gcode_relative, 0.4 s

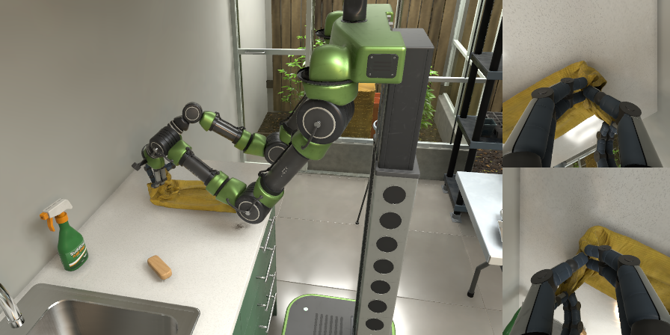R 691 -67 236, 21 13 -97, -83 -51 -25, 0, tips 0 -6 142, 12 6 144, -12 6 144. L 685 49 236, 19 -13 -97, 83 -51 23, 0, tips 0 4 141, 12 -7 144, -12 -7 144. Base. Camera 31 1168 994, 22 -84 -50, -97 -23 -5

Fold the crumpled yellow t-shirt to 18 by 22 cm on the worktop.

T1 G91 G1 X-33.2 Y-2.2 Z16.5 A1.6 B-2.7 C1.5 S0.0
T2 G91 G1 X-33.9 Y-1.9 Z16.9 A-1.9 B-2.7 C-1.3 S0.0
